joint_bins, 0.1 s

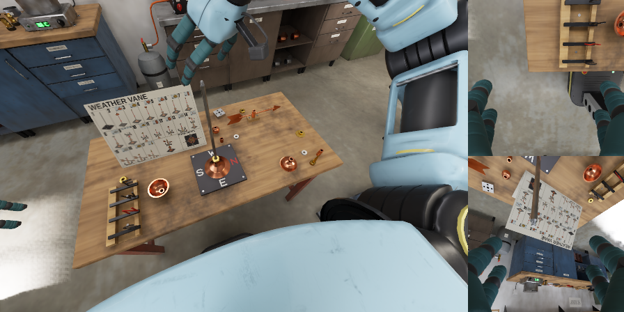R joints 111 44 -70 114 96 -86 -51, 451 -69 517, 48 34 -81, -59 81 -1, 94, tips 18 -55 131, 19 55 132, -19 55 131, -19 -55 131. L joints 117 100 -99 117 -87 107 -73, 340 452 330, 0 0 -100, 0 -100 0, 112, tips 19 66 131, 19 -66 131, -19 -66 131, -19 66 131. Torso joints 686. Base. Camera 118 -22 672, 51 -18 -84, -34 -94 0

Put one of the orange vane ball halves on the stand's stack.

128 113 126 119 126 131 127 214 128 128 128 128 128 128 128 128 128 128 128 128 128 128 128 128 128 128 128 255 128 128 128 128 128 128 128 128 128 128 128 128 128 128 128 128
